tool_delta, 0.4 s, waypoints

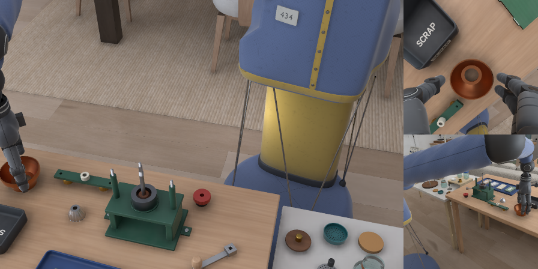R -464 862 843, 0 100 0, -44 0 90, 111, tips 0 -67 177, 15 66 179, -15 66 178. Camera 925, 0 67 74, 100 0 0

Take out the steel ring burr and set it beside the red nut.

R479476453500500508477t500513500i500489500m500489500
